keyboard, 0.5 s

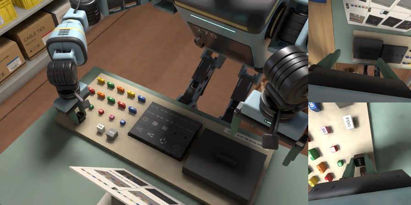R -284 781 604, 0 100 0, -53 0 -85, 28. L 210 534 327, 0 100 0, -79 0 62, 110. Camera 819, -2 76 64, 100 3 0

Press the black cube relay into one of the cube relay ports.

R> r12 x28
